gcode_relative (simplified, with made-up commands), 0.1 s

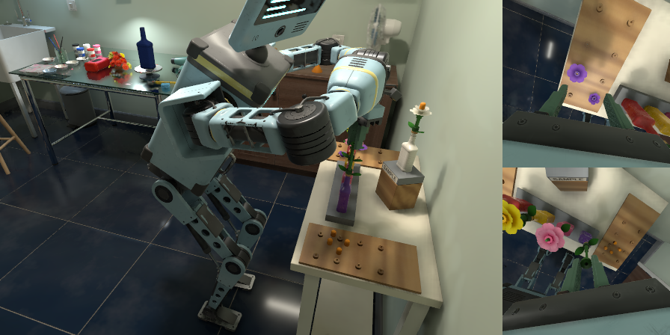R 451 -119 1037, 0 -2 -100, 64 -76 1, 20. L 485 276 910, 0 0 -100, 12 -99 0, 67. Base. Camera 429 -973 1479, -25 80 -55, 95 31 1

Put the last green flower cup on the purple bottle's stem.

T1 G91 G1 X0.1 Y0.7 Z-0.2 A0.0 B0.0 C0.0 S15.2
T2 G91 G1 X0.9 Y6.8 Z-16.4 A0.2 B-0.3 C1.9 S67.4
